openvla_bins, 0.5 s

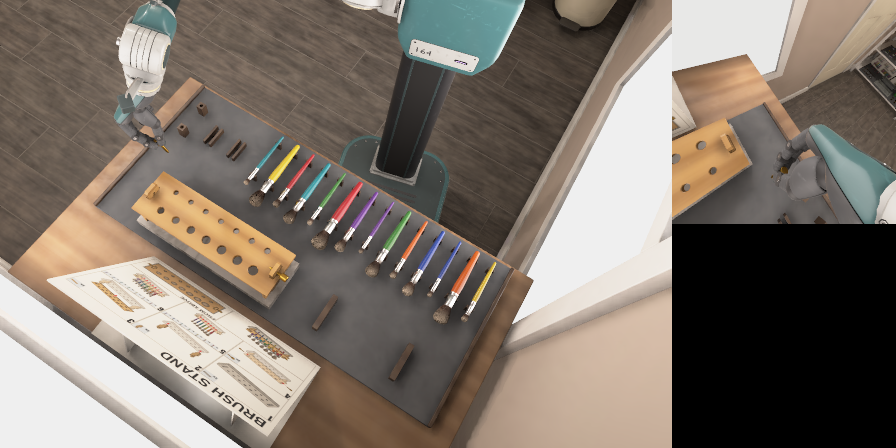R -368 -170 1080, 30 56 77, -95 8 31, 2, tips 15 38 124, 23 50 124, 7 60 126, -10 43 56, -22 42 51. Base. Camera 1083, 6 -38 -92

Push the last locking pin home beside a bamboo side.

106 137 120 92 188 106 0 129 129 128 128 128 128 128 127 127 128 128 128 128 128 128 128 128 128
